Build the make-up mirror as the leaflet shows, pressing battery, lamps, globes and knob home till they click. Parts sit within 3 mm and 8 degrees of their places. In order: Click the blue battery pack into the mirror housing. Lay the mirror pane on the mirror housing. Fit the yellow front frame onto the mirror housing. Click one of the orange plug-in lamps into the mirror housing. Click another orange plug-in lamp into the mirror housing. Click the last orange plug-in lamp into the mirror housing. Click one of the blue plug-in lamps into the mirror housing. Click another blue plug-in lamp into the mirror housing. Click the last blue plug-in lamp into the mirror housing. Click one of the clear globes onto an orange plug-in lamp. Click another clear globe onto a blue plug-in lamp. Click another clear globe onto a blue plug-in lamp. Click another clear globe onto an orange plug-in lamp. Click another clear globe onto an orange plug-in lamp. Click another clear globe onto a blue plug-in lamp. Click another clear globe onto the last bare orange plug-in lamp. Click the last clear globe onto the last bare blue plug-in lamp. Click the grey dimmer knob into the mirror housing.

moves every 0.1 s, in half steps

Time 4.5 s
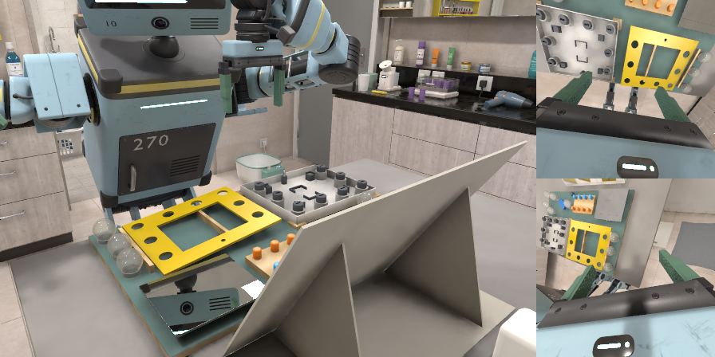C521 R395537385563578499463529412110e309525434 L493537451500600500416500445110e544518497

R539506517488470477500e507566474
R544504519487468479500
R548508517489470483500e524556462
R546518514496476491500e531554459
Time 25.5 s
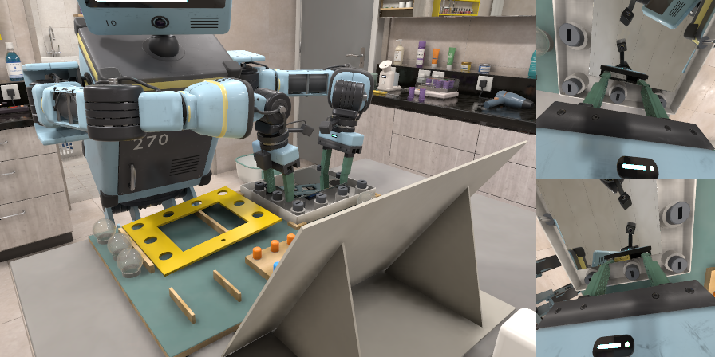C521 R508591464512599510560501420058e434533420 L543592491487599491440500580058e563541571

hold
hold
hold
R508502510 L491502493
R510508509502500495500 L491508493
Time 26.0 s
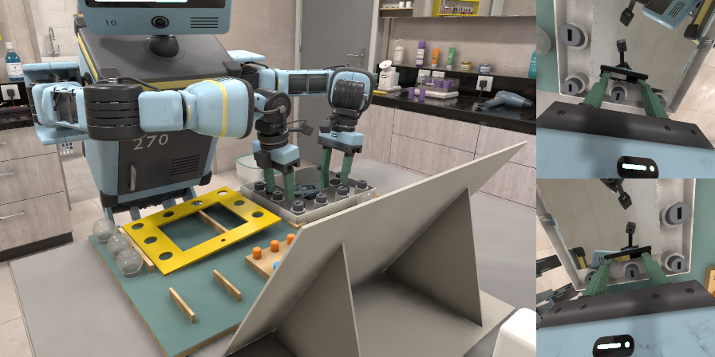C521 R508592464513599510560501420058e434532420 L543593491487599491440500580058e563541571

R508512510 L491512493
R508510510 L489512494
R508510510 L491510493
R509508511 L491508493
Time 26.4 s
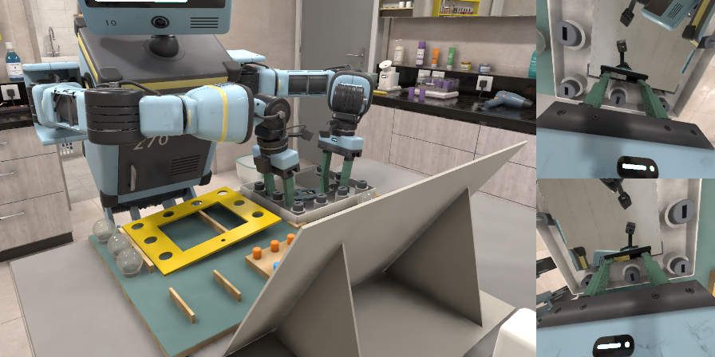C521 R508594464513599510560500420058e434534420 L543595491487599491440500580058e563542571

R508504510 L491506493
R508504510
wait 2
R508496510 L491492493
R508488510 L491486493
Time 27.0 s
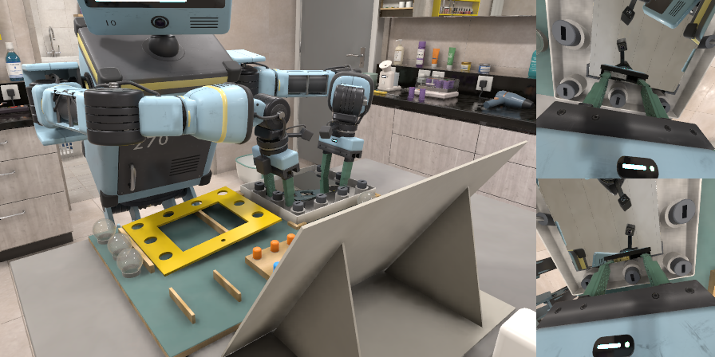C521 R508594464513599510560500420058e434534420 L543595491487599491440499580058e563542571

R508480510e501488502 L491480493
R508478510e502484504 L489480494e502490499
L489486494
hold
